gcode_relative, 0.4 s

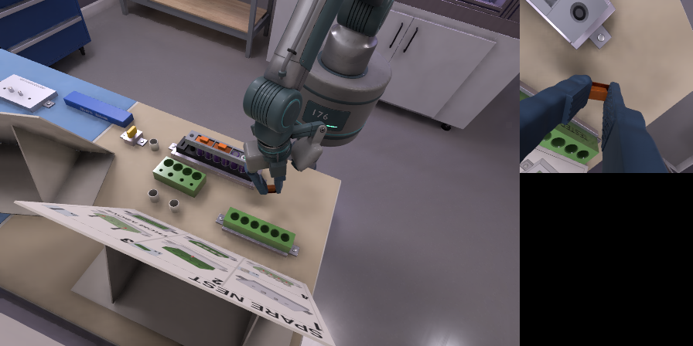R 553 -99 65, -8 19 -98, -42 89 20, 19. Base. Camera 950 -111 605, -61 -5 -79, -26 95 14

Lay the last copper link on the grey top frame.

G91 G1 X-14.8 Y-29.6 Z61.6 A0.0 B0.3 C-14.8 S13.7
